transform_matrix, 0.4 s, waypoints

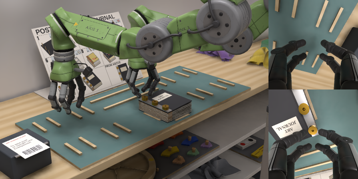R 463 39 76, 0 0 -100, 35 94 0, 24, tips 19 -21 147, 18 19 146, -18 12 143, -18 -12 143. L 481 330 109, 0 0 -100, -32 95 0, 32, tips 18 24 147, 18 -24 146, -18 -24 147, -18 24 146. Base. Camera -496 939 626, 69 -62 -38, -67 -74 -2
right matrix: -0.936 0.351 -0.003 0.463 0.351 0.936 0.003 0.039 0.004 0.002 -1.000 0.076; gripper: 0.024; thumb: 0.019 -0.021 0.147; index: 0.018 0.019 0.146; middle: -0.018 0.012 0.143; ring: -0.018 -0.012 0.143
left matrix: -0.947 -0.323 0.004 0.481 -0.323 0.947 -0.001 0.330 -0.003 -0.003 -1.000 0.109; gripper: 0.032; thumb: 0.018 0.024 0.147; index: 0.018 -0.024 0.146; middle: -0.018 -0.024 0.147; ring: -0.018 0.024 0.146
base: 0.000 0.000 0.000

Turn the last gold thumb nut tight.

right matrix: -0.830 -0.557 0.002 0.461 -0.557 0.830 0.000 0.054 -0.001 -0.001 -1.000 0.075; gripper: 0.027; index: 0.018 0.021 0.146; middle: -0.018 0.021 0.147; ring: -0.018 -0.020 0.147
left matrix: -0.946 -0.324 0.004 0.481 -0.324 0.946 -0.001 0.330 -0.004 -0.003 -1.000 0.109; thumb: 0.018 0.023 0.147; index: 0.018 -0.025 0.147; middle: -0.018 -0.023 0.147; ring: -0.018 0.023 0.146
